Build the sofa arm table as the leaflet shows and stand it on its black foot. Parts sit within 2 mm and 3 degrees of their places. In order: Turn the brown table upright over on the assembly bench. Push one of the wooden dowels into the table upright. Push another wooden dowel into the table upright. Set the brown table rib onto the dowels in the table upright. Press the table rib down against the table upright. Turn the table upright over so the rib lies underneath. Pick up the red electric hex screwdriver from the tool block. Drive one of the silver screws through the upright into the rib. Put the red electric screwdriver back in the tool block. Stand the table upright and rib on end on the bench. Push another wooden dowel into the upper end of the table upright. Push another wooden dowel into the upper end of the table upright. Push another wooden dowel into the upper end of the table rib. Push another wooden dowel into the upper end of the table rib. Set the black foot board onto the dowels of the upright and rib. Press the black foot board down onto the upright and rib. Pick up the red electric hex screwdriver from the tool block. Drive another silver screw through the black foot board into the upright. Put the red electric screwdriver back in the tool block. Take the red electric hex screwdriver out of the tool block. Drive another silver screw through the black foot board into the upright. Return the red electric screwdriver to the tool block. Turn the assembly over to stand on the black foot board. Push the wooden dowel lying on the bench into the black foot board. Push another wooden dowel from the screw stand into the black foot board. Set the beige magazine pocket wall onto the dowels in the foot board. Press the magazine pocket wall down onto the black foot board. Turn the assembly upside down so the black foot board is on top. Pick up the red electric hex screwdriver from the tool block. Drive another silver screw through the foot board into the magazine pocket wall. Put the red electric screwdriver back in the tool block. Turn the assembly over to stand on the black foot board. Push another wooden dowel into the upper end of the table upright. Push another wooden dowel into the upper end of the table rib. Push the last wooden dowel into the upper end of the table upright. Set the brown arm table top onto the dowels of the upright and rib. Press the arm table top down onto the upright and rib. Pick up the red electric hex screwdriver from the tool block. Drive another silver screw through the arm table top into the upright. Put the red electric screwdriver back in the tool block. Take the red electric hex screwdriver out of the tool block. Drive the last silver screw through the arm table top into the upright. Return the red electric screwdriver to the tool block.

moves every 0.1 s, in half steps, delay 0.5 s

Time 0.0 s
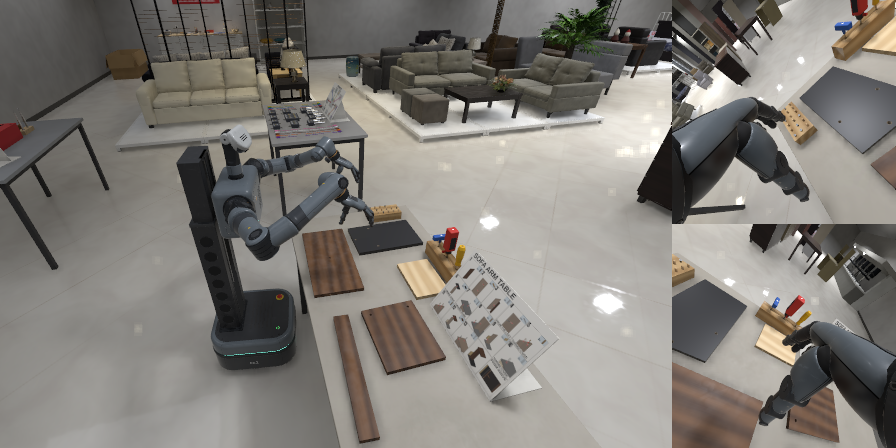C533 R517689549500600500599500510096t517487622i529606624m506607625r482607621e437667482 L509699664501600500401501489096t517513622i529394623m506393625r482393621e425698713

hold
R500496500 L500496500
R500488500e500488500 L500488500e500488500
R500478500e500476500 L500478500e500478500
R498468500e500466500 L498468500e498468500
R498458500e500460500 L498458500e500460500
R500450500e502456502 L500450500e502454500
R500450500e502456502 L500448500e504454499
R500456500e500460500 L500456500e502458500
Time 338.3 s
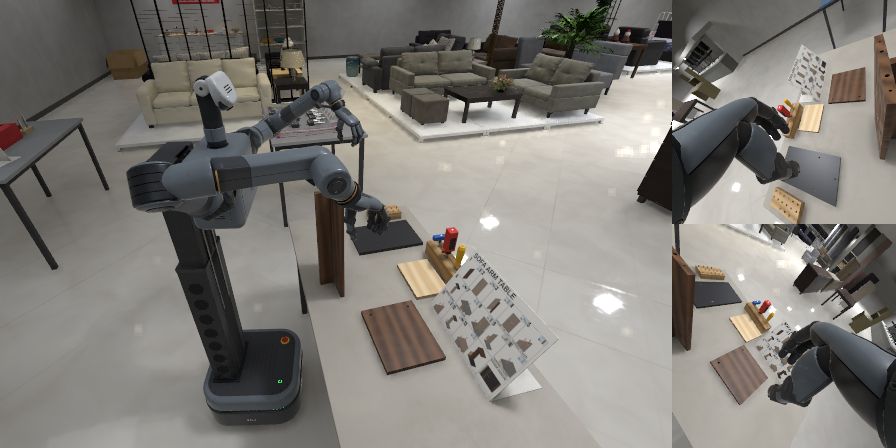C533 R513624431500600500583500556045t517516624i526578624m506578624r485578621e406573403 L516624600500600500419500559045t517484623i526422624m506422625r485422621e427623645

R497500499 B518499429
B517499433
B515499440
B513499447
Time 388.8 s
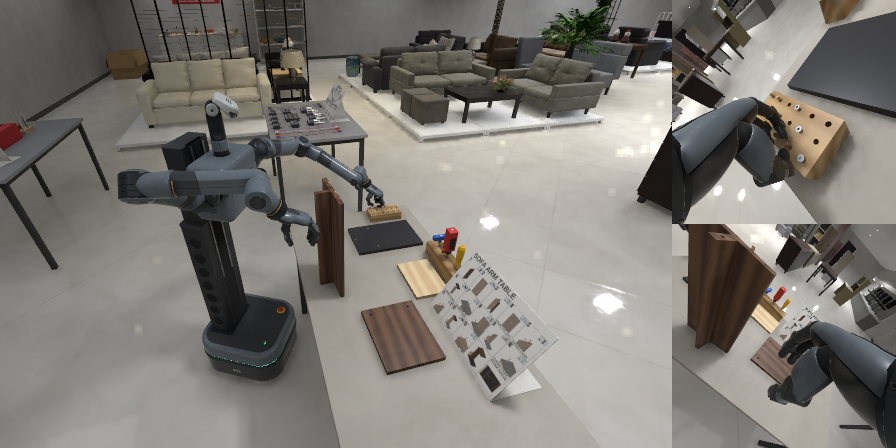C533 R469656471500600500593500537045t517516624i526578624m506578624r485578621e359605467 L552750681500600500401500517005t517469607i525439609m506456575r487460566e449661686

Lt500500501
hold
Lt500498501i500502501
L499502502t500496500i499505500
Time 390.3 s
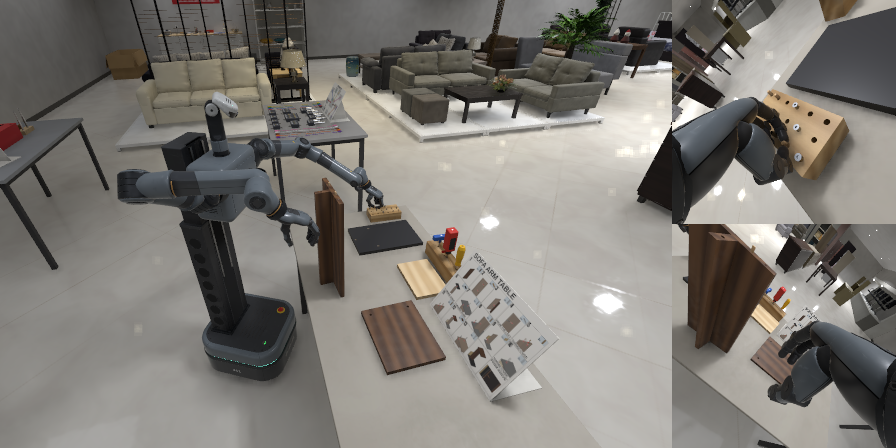C533 R469656471500600500593500537045t517516624i526578624m506578624r485578621e359605467 L552751681500600500401500517000t517465607i525445609m506456575r487460566e449663685

hold
hold
L500496500
L500494500
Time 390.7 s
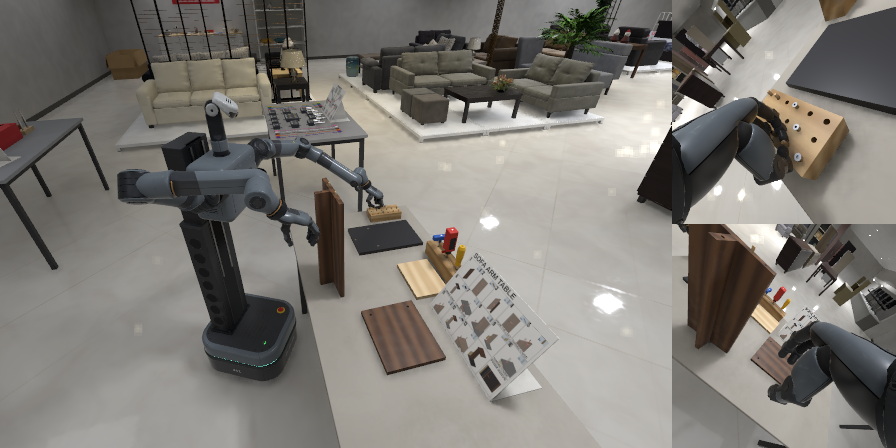C533 R469656471500600500593500537045t517516624i526578624m506578624r485578621e359605467 L552751681500600500401500517000t517464607i525446609m506456570r487460562e449663685

L500492500
L500492500
L500494500
hold
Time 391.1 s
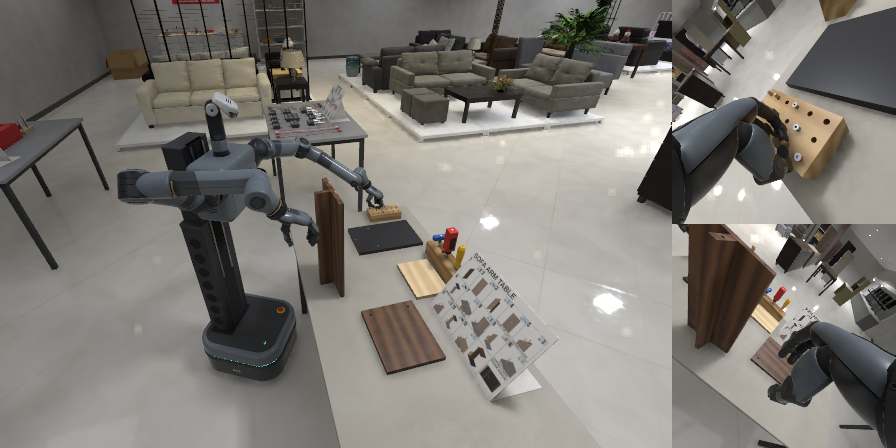C533 R469656471500600500593500537045t517516624i526578624m506578624r485578621e359605467 L552751681500600500401500517000t517464607i525445608m506456568r487459561e449663685

hold
hold
L500494500
L500486500
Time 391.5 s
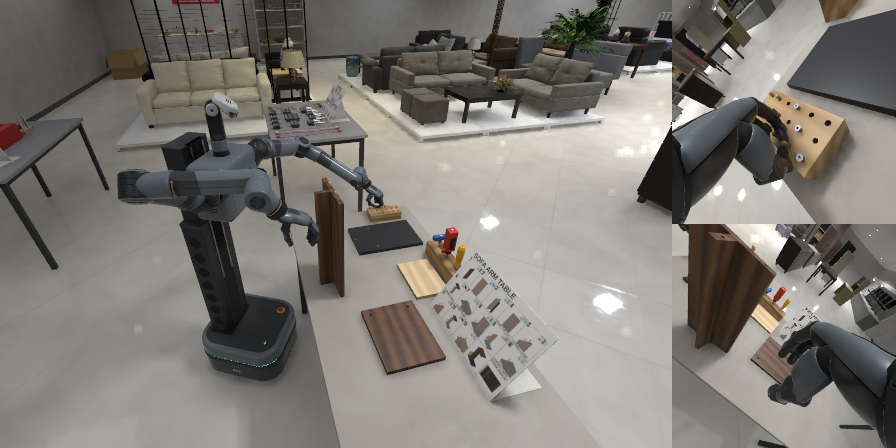C533 R469656471500600500593500537045t517516624i526578624m506578624r485578621e359605467 L552750681500600500401500517000t517465607i525445608m506456568r487459561e449662686

L500480500
L498478499
L498470499
L499456502e495468511
L500430500
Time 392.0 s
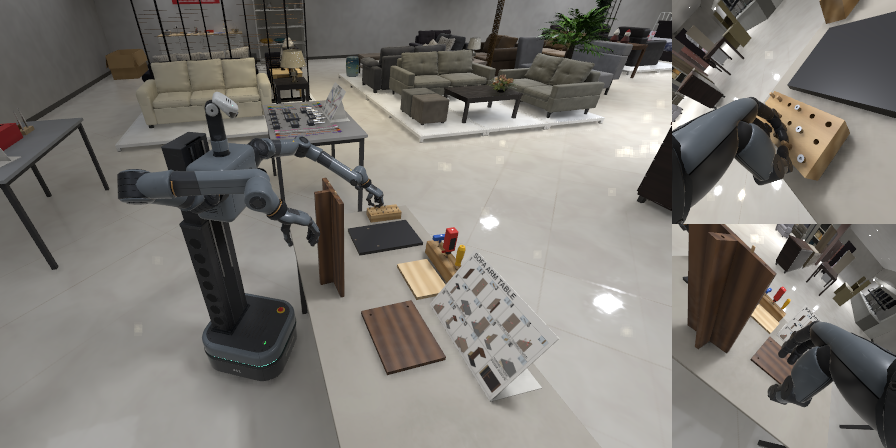C533 R469656471500600500593500537045t517516624i526578624m506578624r485578621e359605467 L552749681500600500401500517000t517465607i525445608m506456568r487459561e449661686

L500406500
L500396500
L500394500499500502500
L502392501
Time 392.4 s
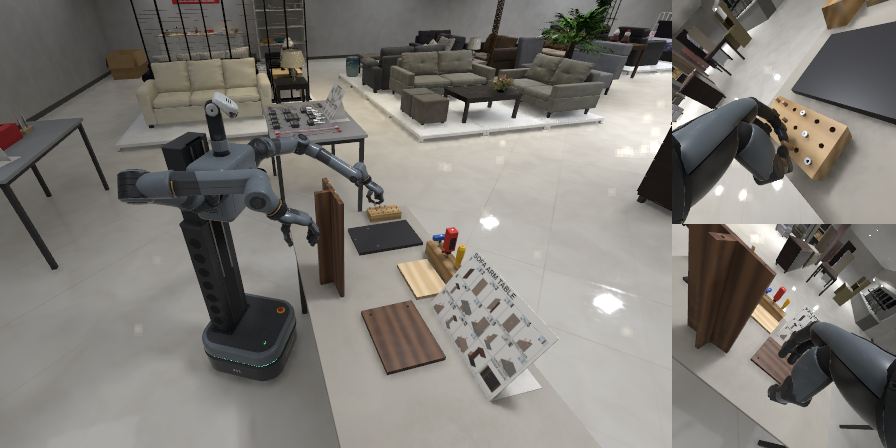C533 R469656471500600500593500537045t517516624i526578624m506578624r485578621e359605467 L552743681500600500401500517000t517465607i525445608m506456568r487459561e447658688

L501396498t501497499i500503499
L496398493m500500499r500500499
L492396483t501496499i500504499m500500498r500500498
L482402470r500499498
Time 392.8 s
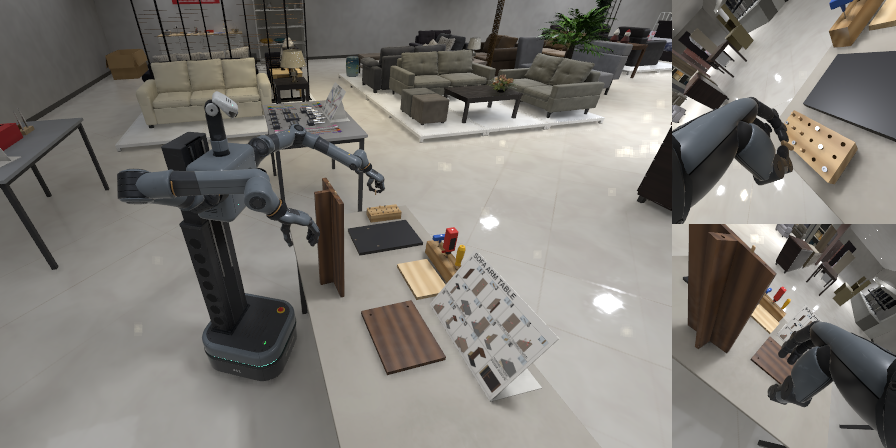C533 R469656471500600500593500537045t517516624i526578624m506578624r485578621e359605467 L552722681501600500401501517000t517465607i525445608m506456568r487459561e444648692

L472412454t501496498
L463426439500502500500i500504498m500499499
L456438429500504500500
L451448423499504502500
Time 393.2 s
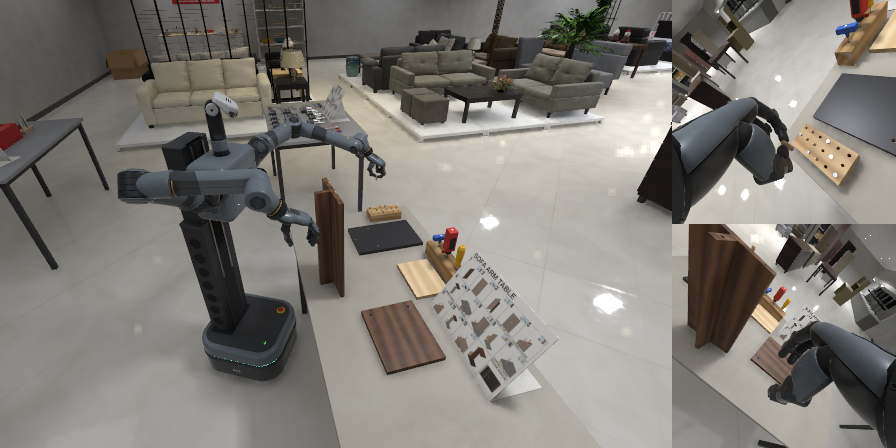C533 R469656471500600500593500537045t517516624i526578624m506578624r485578621e359605467 L551699680500600500401500517000t517464607i525446609m506456568r487459560e440638694

L452450422
L452452420499504502500
L452454420
L454458416
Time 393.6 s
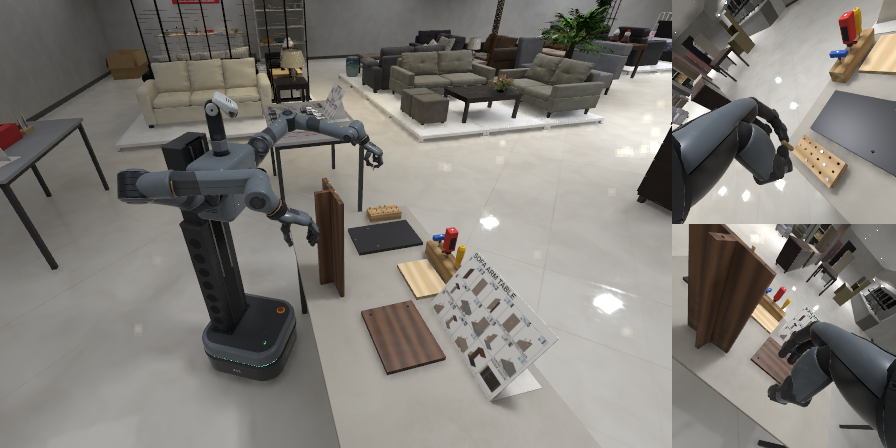C533 R469656471500600500593500537045t517516624i526578624m506578624r485578621e359605467 L544681668501600500402501518000t517464607i525446609m506456566r487458559e434630696

L456460414498502499500
L457462413498504499500
L457464413499504502500
L458466409e533504487
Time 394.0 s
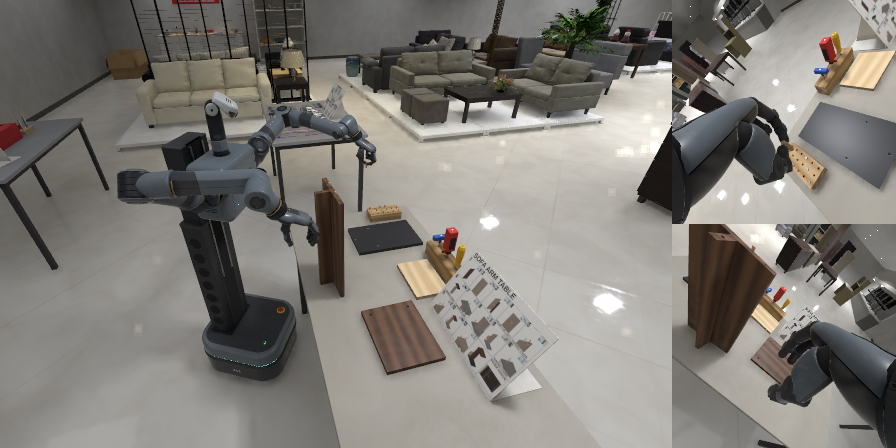C533 R469656471500600500593500537045t517516624i526578624m506578624r485578621e359605467 L534670651500600501402500521000t517464607i525446609m506455566r487458559e429624696

L460470407
L461472405500502500500
L461474405
L461474405500502500500
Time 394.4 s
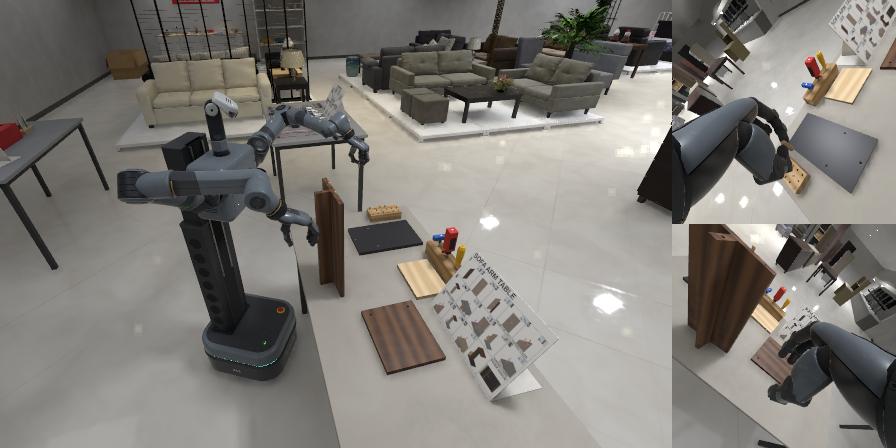C533 R469656471500600500593500537045t517516624i526578624m506578624r485578621e359605467 L524662632501600500402501522000t517464607i525446609m506455566r487458559e429623696

L461474405
L461476403499502502500
L461476403e566500436
L463474406500504500500e560492428
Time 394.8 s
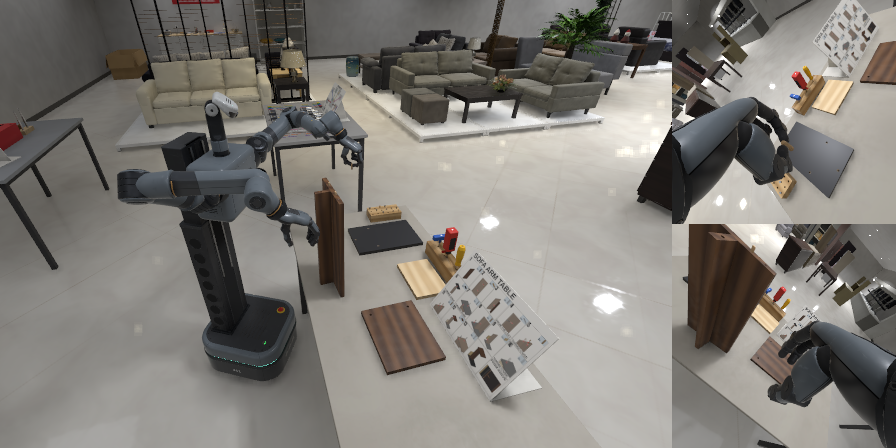C533 R469656471500600500593500537045t517516624i526578624m506578624r485578621e359605467 L515655611501600500403501523000t517464607i525446609m506455566r487458559e438625692

L461474405e556488422
L459476405e549482416
L461476405500502500500
L461476405
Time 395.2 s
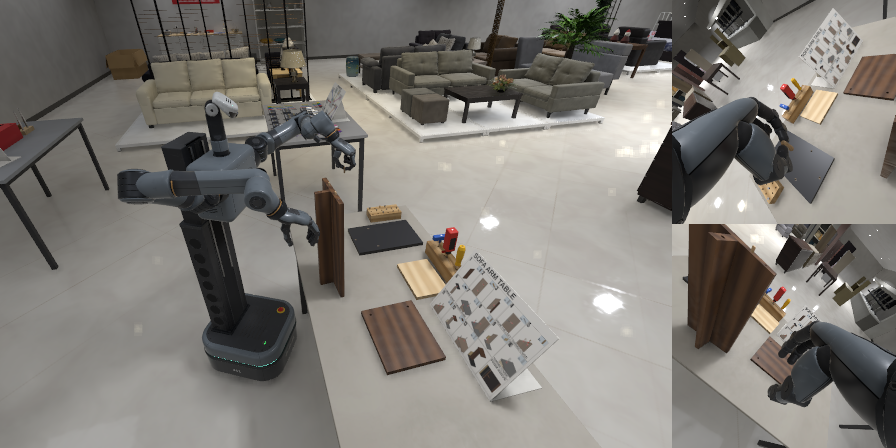C533 R469656471500600500593500537045t517516624i526578624m506578624r485578621e359605467 L506650590500600500403500524000t517464607i525446609m506455566r487458559e453628682

L461476405
L461474405499502498500
L462476408
L468494424
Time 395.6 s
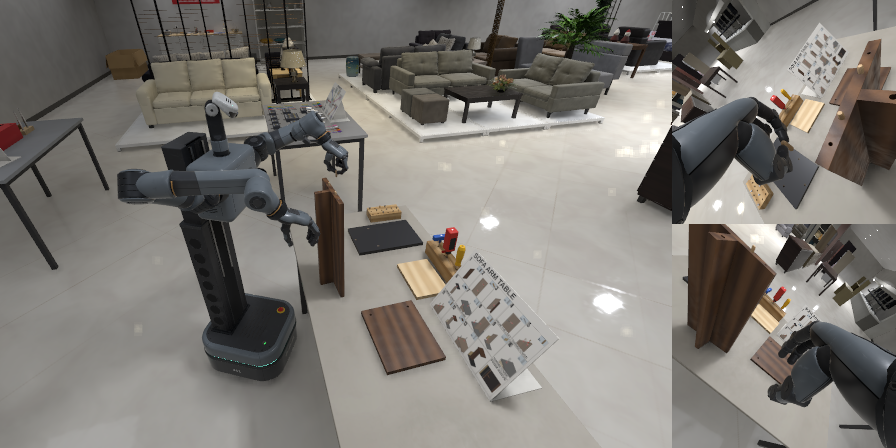C533 R469656471500600500593500537045t517516624i526578624m506578624r485578621e359605467 L497644569500600500403500526000t517464607i525446609m506455566r487458559e466625665

L476510445500502500500
L489510474
L497502495t501497499r500500499
L499500502t501498499i500503498m500501501r500501500
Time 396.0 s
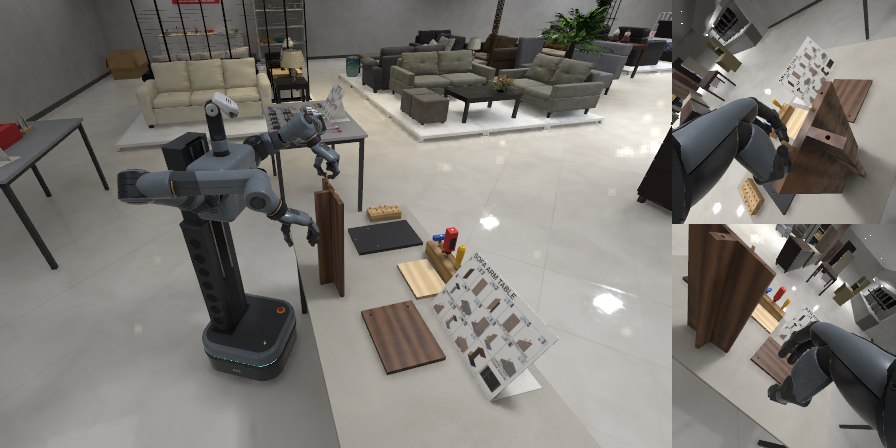C533 R469656471500600500593500537045t517516624i526578624m506578624r485578621e359605467 L488638546500600500404500527000t517464607i525446609m506455566r487458559e473619639

Lm500501502r500501501
L500502500r500501502
L501508504m500500502r500500502e499498510
L501516511
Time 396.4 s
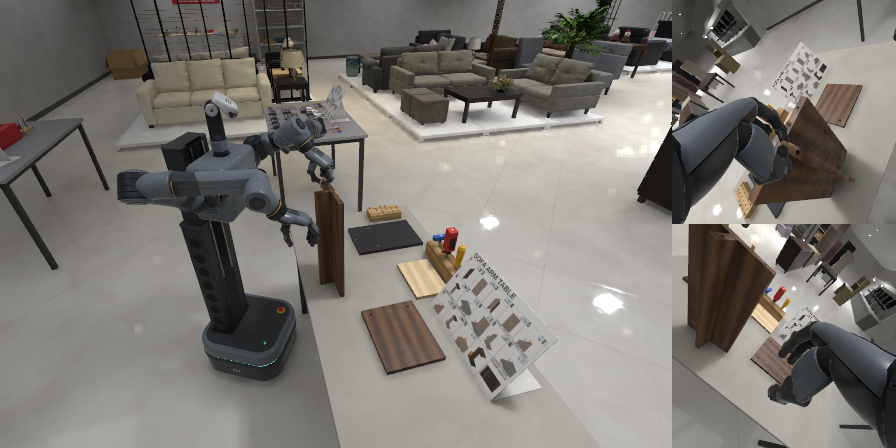C533 R469656471500600500593500537045t517516624i526578624m506578624r485578621e359605467 L485639538500600501404500528000t517464607i525446609m506455566r487458559e473619632

hold
L499504504
hold
L500500500
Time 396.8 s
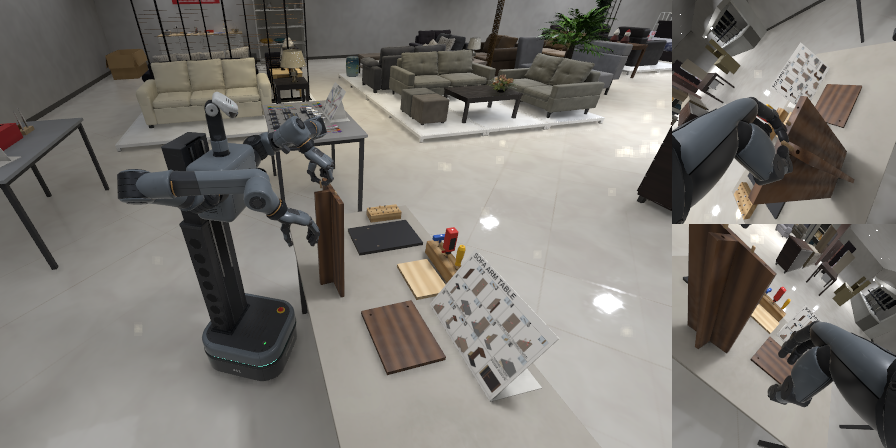C533 R469656471500600500593500537045t517516624i526578624m506578624r485578621e359605467 L485640538500600500404500528000t517465607i525446609m506456567r487459560e473619632

L500500500
L500504500
L500510500
L500510500
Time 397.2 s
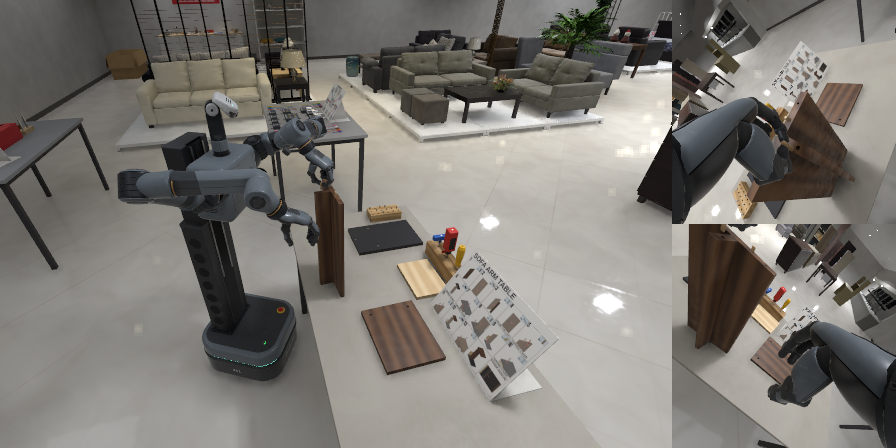C533 R469656471500600500593500537045t517516624i526578624m506578624r485578621e359605467 L485642540500600500404500528000t517465607i525446609m506456568r487458561e473619634

L500508500
L500506500
L500508500
hold
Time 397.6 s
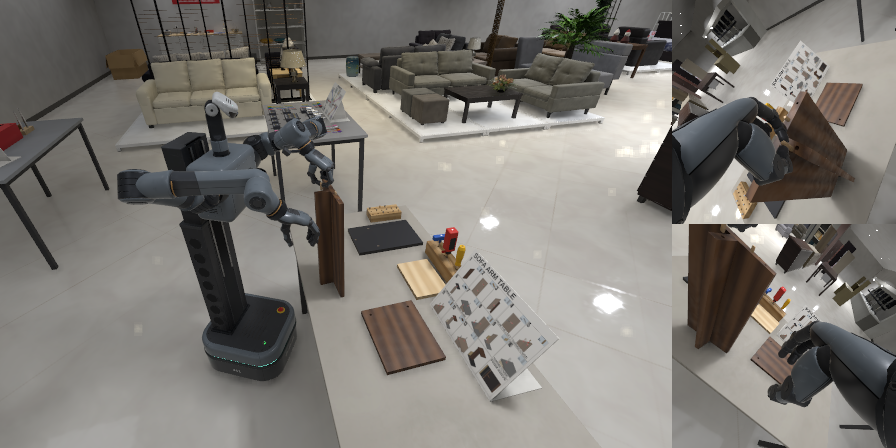C533 R469656471500600500593500537045t517516624i526578624m506578624r485578621e359605467 L485643540500600500404500528000t517465607i525446609m506456568r487458561e474620634

hold
Li500501500
Lt500499500
Lt500498500
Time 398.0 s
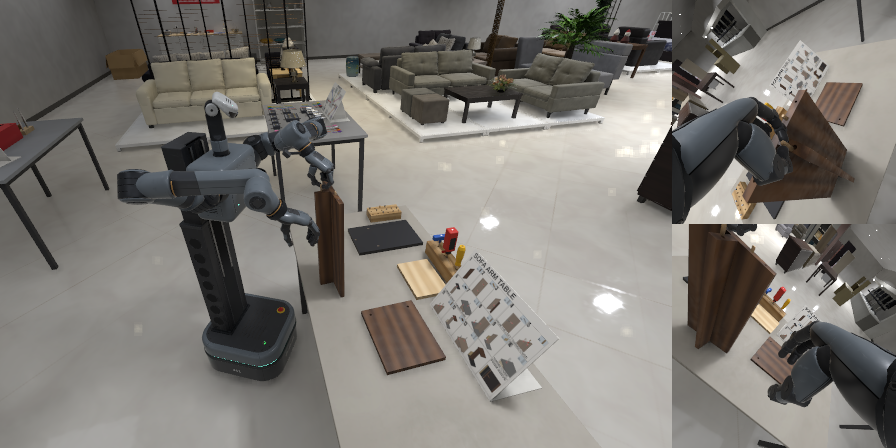C533 R469656471500600500593500537045t517516624i526578624m506578624r485578621e359605467 L485644540500600500404500528000t517465607i525447608m506456568r487458561e474620634

Li500501500m500500499
Lt500498499i500502499r500500499
Lt500498499m500500498r500500498
L500496500i500502499m500500498
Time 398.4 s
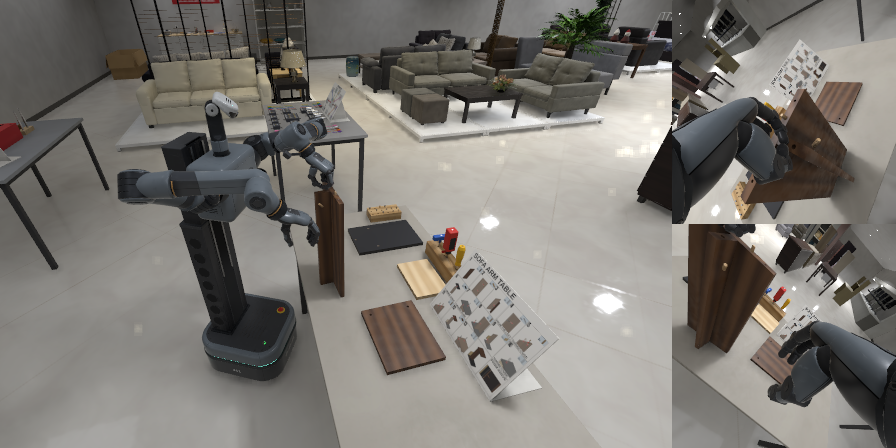C533 R469656471500600500593500537045t517516624i526578624m506578624r485578621e359605467 L485645539500600500404500528000t518462606i524449608m506456568r487458561e474621634

L500494500t500499500i500501500m500500499r500500499
Lm500500501r500500501
Lm500500502r500500502
hold
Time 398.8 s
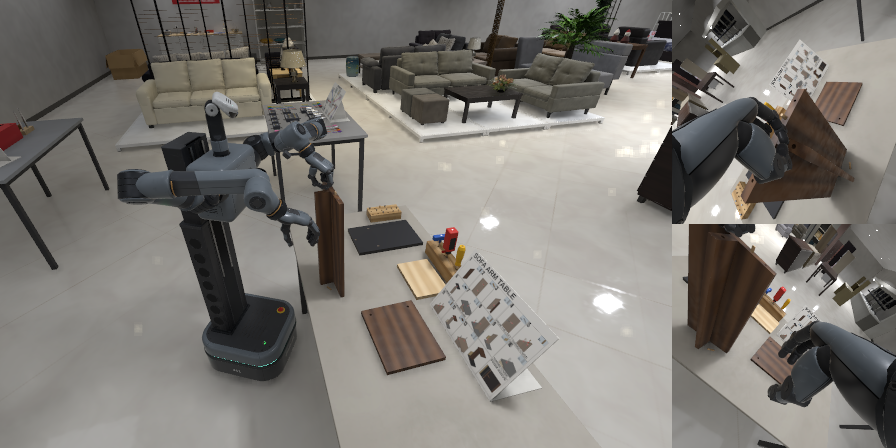C533 R469656471500600500593500537045t517516624i526578624m506578624r485578621e359605467 L485645539500600500404500528000t517461606i524449608m506456568r487458560e474621634

hold
Lm500500501
hold
L500492500
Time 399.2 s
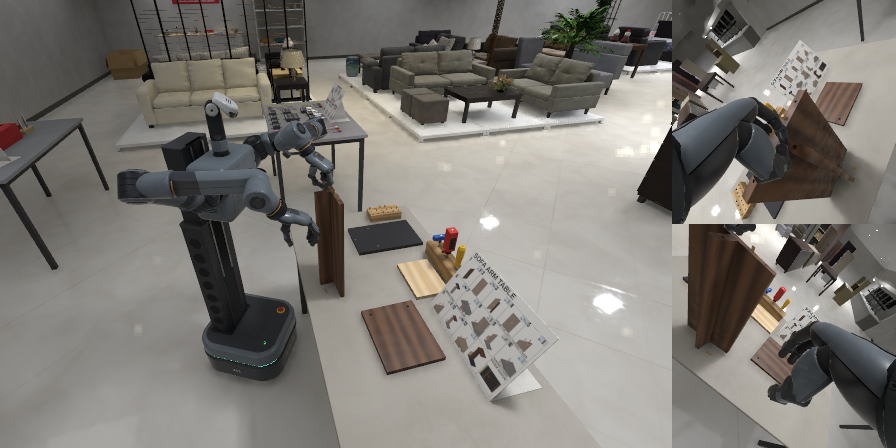C533 R469656471500600500593500537045t517516624i526578624m506578624r485578621e359605467 L485644539500600500404500528000t517461607i524449608m506456567r487458560e474620634

L500484500
L500478500
L500478500
L500478500
L499478502
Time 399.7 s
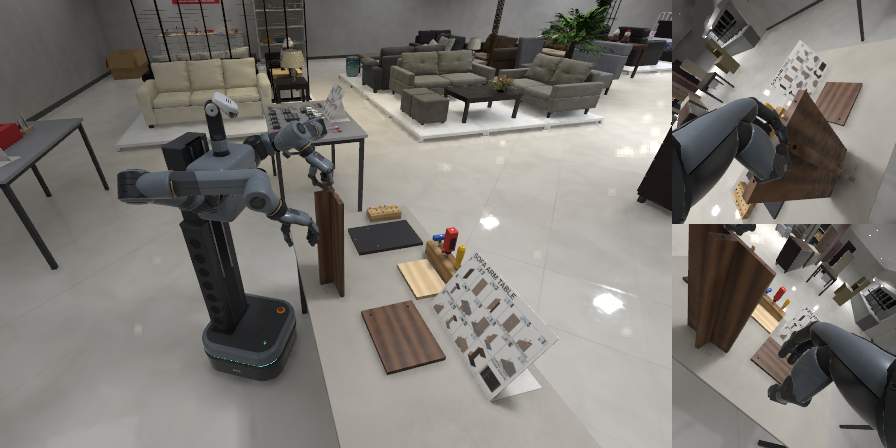C533 R469656471500600500593500537045t517516624i526578624m506578624r485578621e359605467 L485644539500600500404500528000t517461607i524449608m506456569r487458561e474620634

L517482528500492500500t501500500i500499500m500500501r500501501e490476528
L539492566500482500500t500504501i500495501m500500503r500501503e485474560
L552498588500476500500t500507501i501490501m500500505r500501505e487492573
L556500595500476500500t500507501i501491501m500500505r500500505e488506569
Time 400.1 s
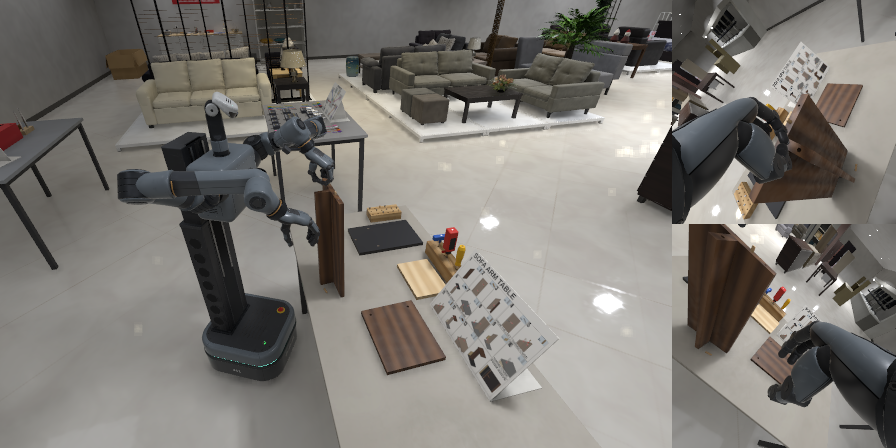C533 R469656471500600500593500537045t517516624i526578624m506578624r485578621e359605467 L485640539500600500404500528000t517461607i524449608m506456569r487458561e473619633

L555500591500476500500e486508565
L554500588500476500500t500502500
L552500588502476501500i500499500
L554500588502474501500
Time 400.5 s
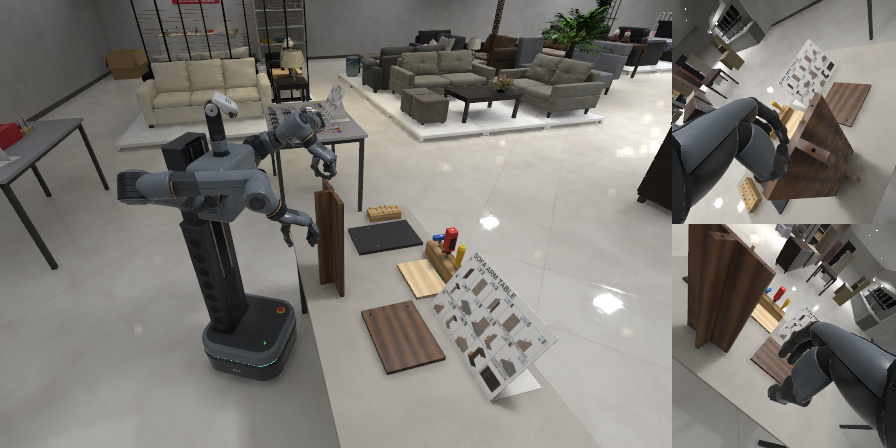C533 R469656471500600500593500537045t517516624i526578624m506578624r485578621e359605467 L489636546500600500402500522000t518462607i524448608m506456570r487459562e471615639

L555500589500474500500
L555500591500476500500
L555500591502476501500e475502543
L552500588502476499500
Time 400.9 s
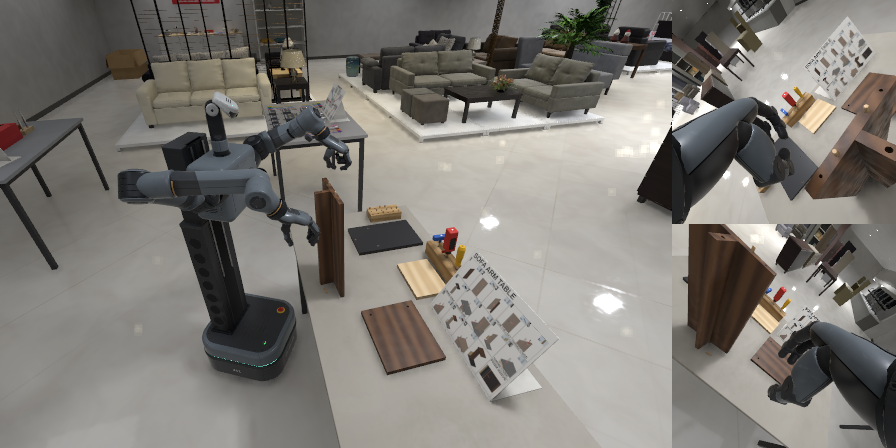C533 R469656471500600500593500537045t517516624i526578624m506578624r485578621e359605467 L501636566500600499400500503005t517469608i525439609m506456574r487459566e468616654

L552498588501476498500
L554500588500474500500
L554500588500474500500
L555502591502476501500
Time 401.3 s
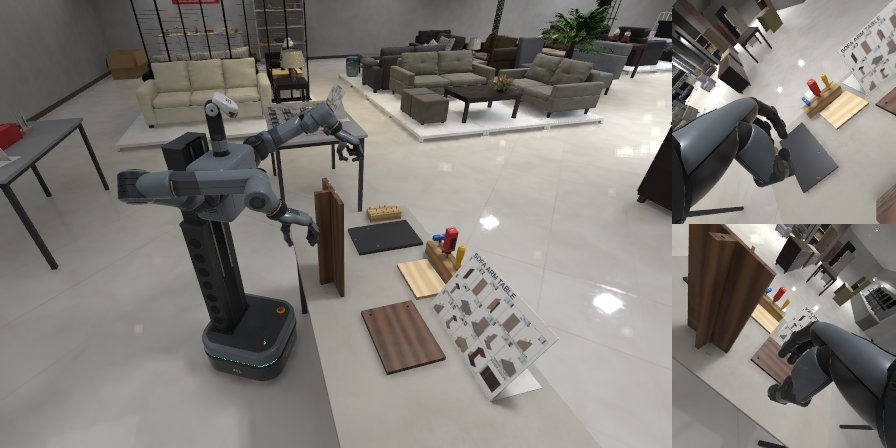C533 R469656471500600500593500537045t517516624i526578624m506578624r485578621e359605467 L513637586500600499401500484005t517469608i525438609m506456575r487459567e463619665

L554500588502476499500e487500515
L552500586501476498500e491498510
L554498588501476498500e496502507
L553500590501476498500
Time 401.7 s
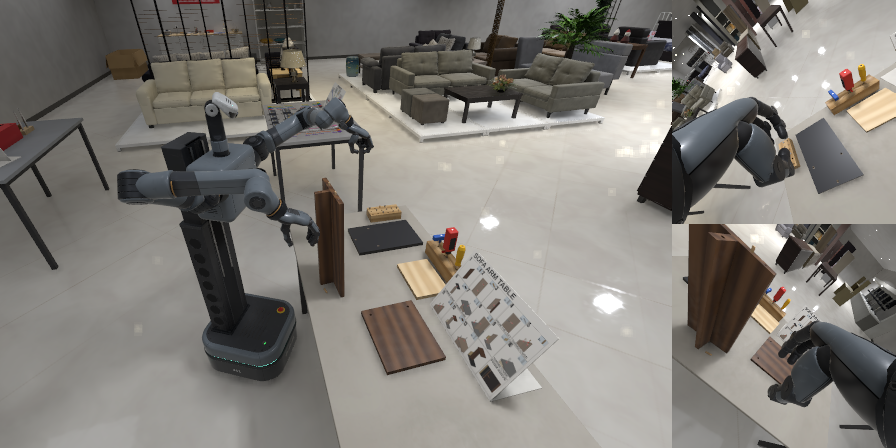C533 R469656471500600500593500537045t517516624i526578624m506578624r485578621e359605467 L525636606500600499406500466005t517469608i525438609m506456575r487459567e459620673

L554502588501476498500
L554502588502474501500
L554500586502476499500
L554498586501476498500
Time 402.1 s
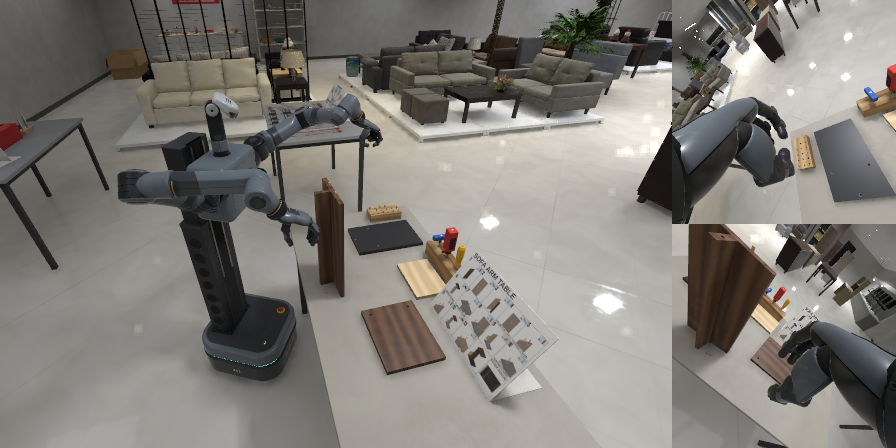C533 R469656471500600500593500537045t517516624i526578624m506578624r485578621e359605467 L537636626500600500414500449005t517469608i525438609m506456575r487459567e456620676

L554500588501476498500e520498473
L552502588501476498500e525496464
L548522580502478499500
L545548569502480499500
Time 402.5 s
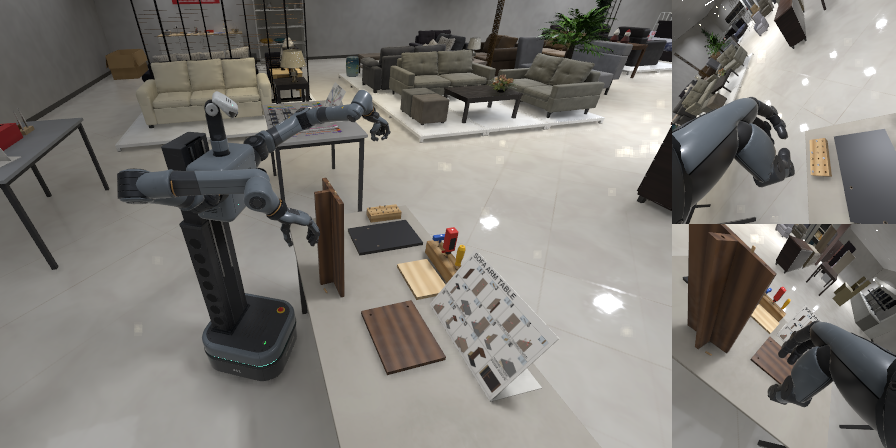C533 R469656471500600500593500537045t517516624i526578624m506578624r485578621e359605467 L548637646499600500425499434005t517469608i525438609m506456575r487459567e458621675

L532574547502486499500
L516594523
L504602507501498498500
L499602502
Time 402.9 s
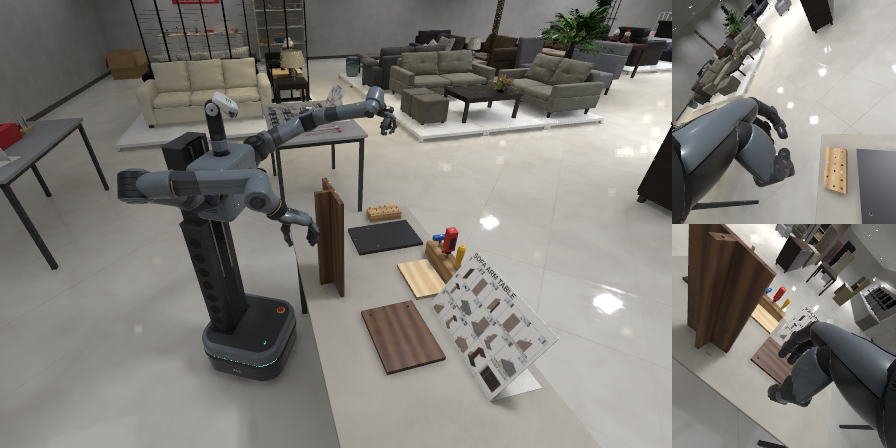C533 R469656471500600500593500537045t517516624i526578624m506578624r485578621e359605467 L561637668499600499440499420005t517469608i525438609m506456575r487459567e464622666

L500604500
L501604498
L499606498
L498606499
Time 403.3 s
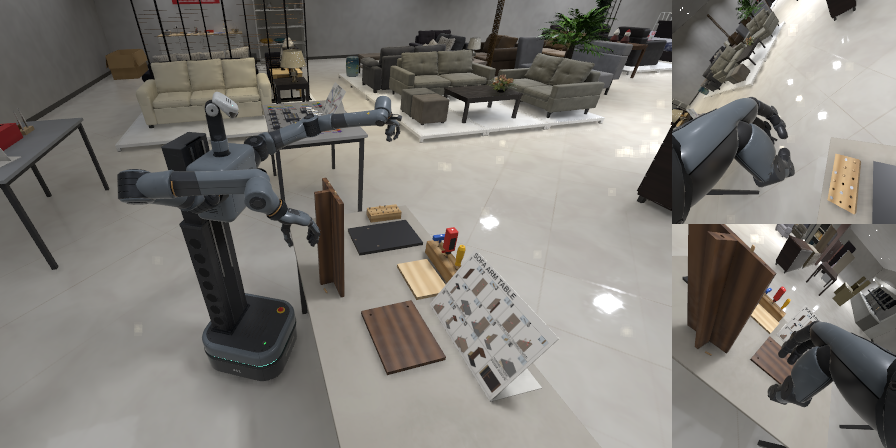C533 R469656471500600500593500537045t517516624i526578624m506578624r485578621e359605467 L567652676499600500447499415005t517469608i525438609m506456575r487459567e466628666

L499604502e499532504
L500604500e499532498
L499602498e499536496
L498604499
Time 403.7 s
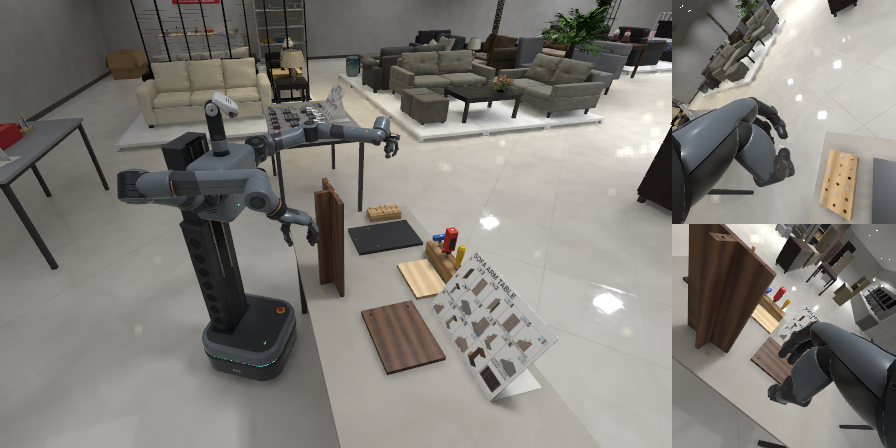C533 R469656471500600500593500537045t517516624i526578624m506578624r485578621e359605467 L567678677499600500448500415005t517469608i525438609m506456575r487459567e464639672

L500604500
L500604500
L498604499
L498602499
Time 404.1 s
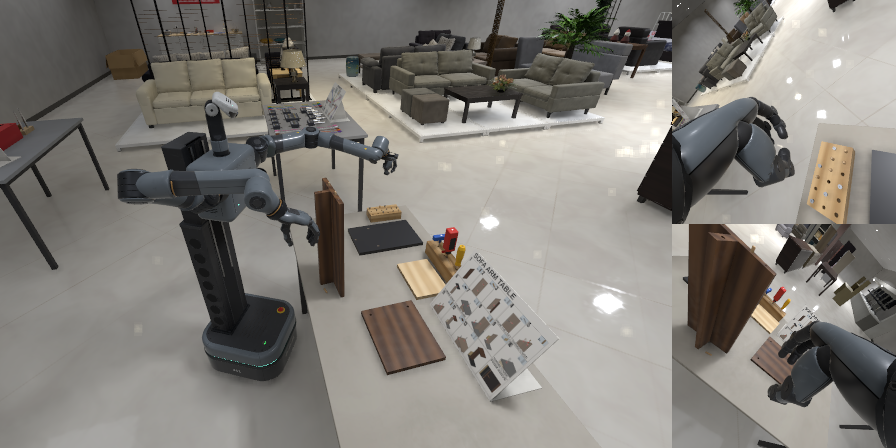C533 R469656471500600500593500537045t517516624i526578624m506578624r485578621e359605467 L567698677499600500448500415005t517469608i525438609m506456575r487459567e464645672

L500594500
L500584500
L500554500501502498500
L500520500
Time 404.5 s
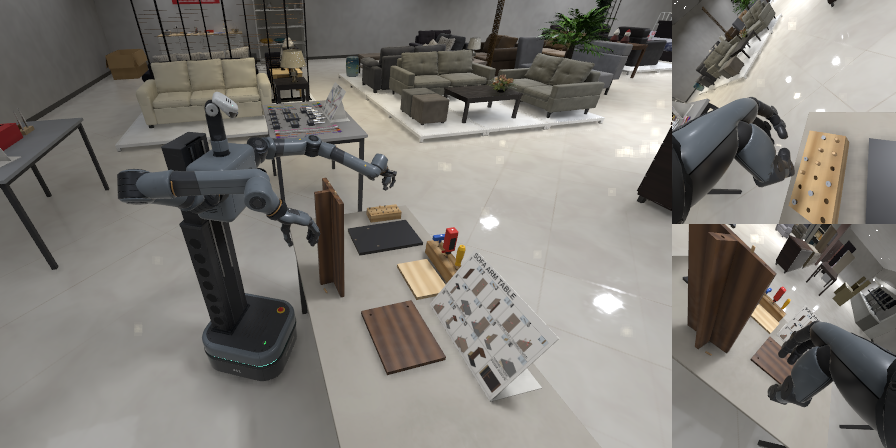C533 R469656471500600500593500537045t517516624i526578624m506578624r485578621e359605467 L567724677499600500448500415005t517469608i525438609m506456575r487459567e466658667

hold
hold
L496510499e502498499
L495522496
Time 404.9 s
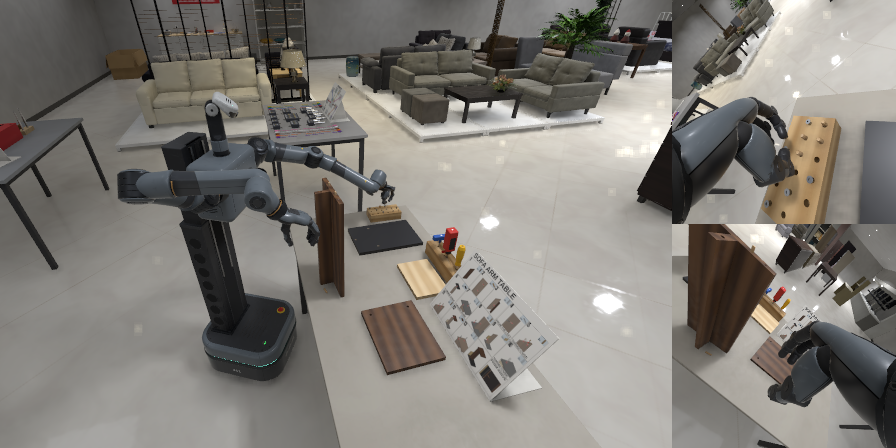C533 R469656471500600500593500537045t517516624i526578624m506578624r485578621e359605467 L567743677499600500448499414005t517469608i525438609m506456575r487459567e467667659

L497524497
L498522499
L499516502
L500510500
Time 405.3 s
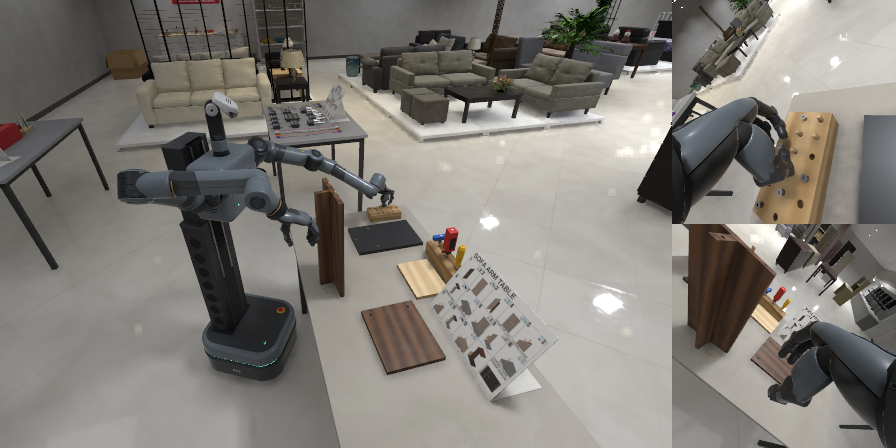C533 R469656471500600500593500537045t517516624i526578624m506578624r485578621e359605467 L567745677500600500447500415005t517469608i525438609m506456575r487459567e467669658

L500508500
L500508500
hold
hold
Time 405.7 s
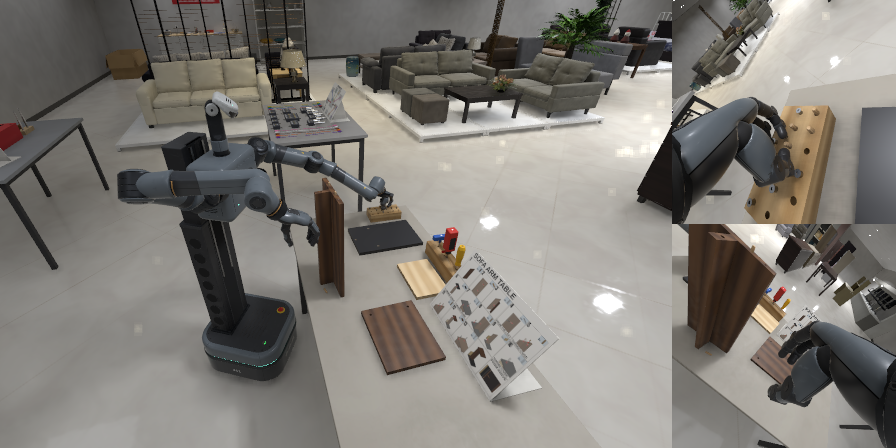C533 R469656471500600500593500537045t517516624i526578624m506578624r485578621e359605467 L566751676500600500448500415005t517469608i525438609m506456575r487459567e467671655

L501504498
Lt501501500
Lt501498500i500503500
L501502498t500495500i499505500
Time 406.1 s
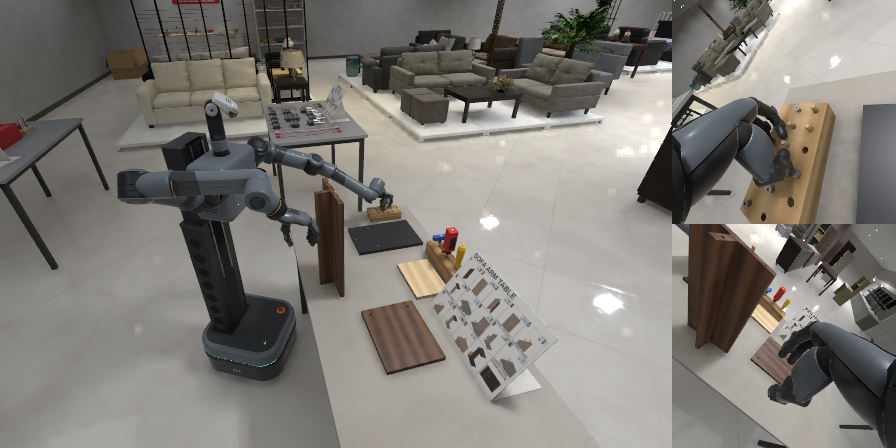C533 R469656471500600500593500537045t517516624i526578624m506578624r485578621e359605467 L566752677500600500448500415005t517469608i525438609m506456575r487459567e467672653

L501498498
Li499505500
Lt500497500i499505500
Lt501502500i500501500
Lt501499498i500502498m500500499r500500499
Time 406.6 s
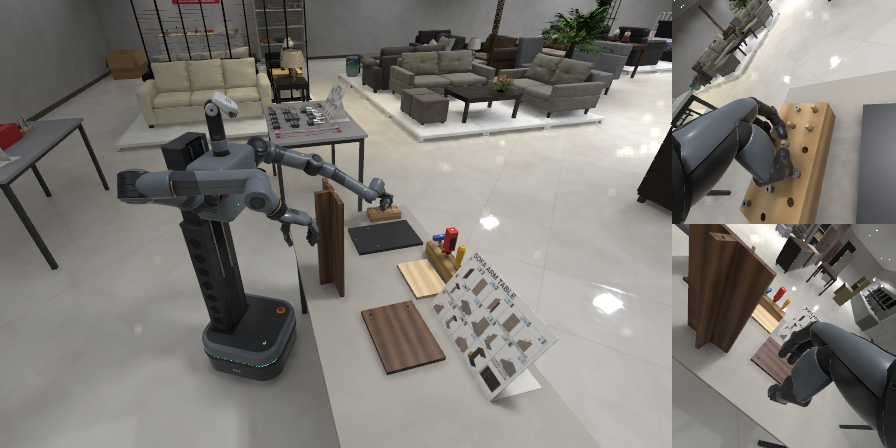C533 R469656471500600500593500537045t517516624i526578624m506578624r485578621e359605467 L566752677500600500447500415002t517467607i525441609m506456575r487459567e467672653

Lt501498498m500500497r500500497
Lt501495498i500504498
Lm500500497r500500497
Lm500500497r500500497
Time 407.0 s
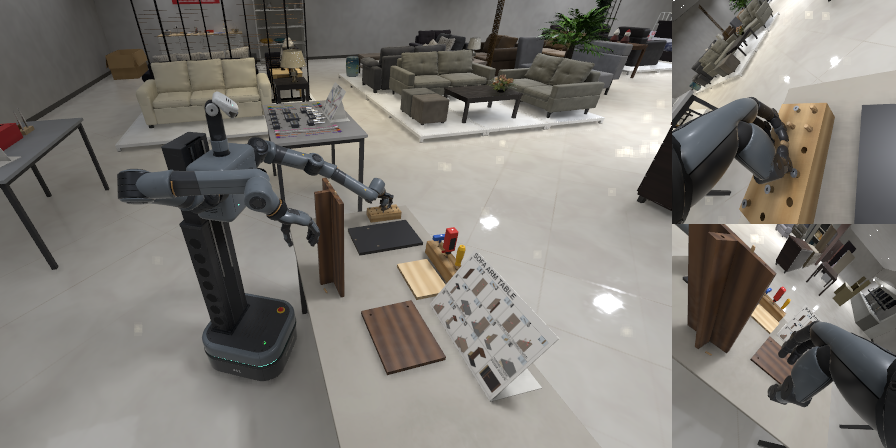C533 R469656471500600500593500537045t517516624i526578624m506578624r485578621e359605467 L566752676500600500448500415000t517464608i525445610m506456575r487459567e467672654

Lm500500497
Lm500500497r500500497
Lm500500497r500500497
hold
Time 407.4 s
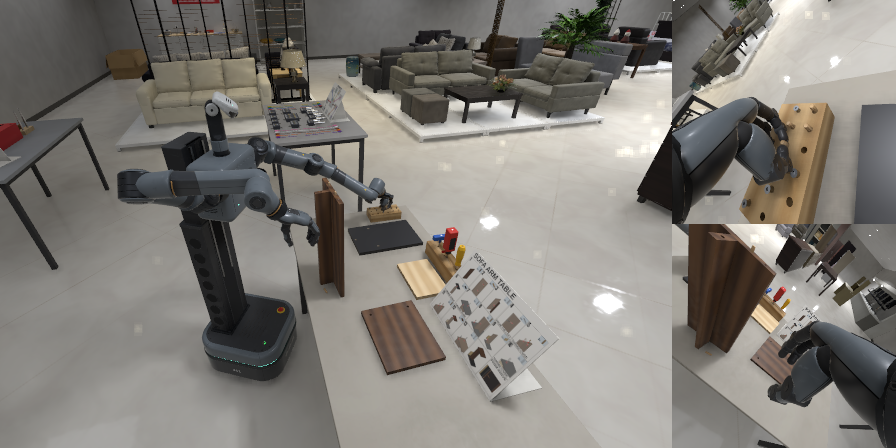C533 R469656471500600500593500537045t517516624i526578624m506578624r485578621e359605467 L566752676500600500448500415000t517464607i525445608m506456572r487459564e467672653

L498496499t500497499m500500497r500499498
L498494499
L499492502
L500492500
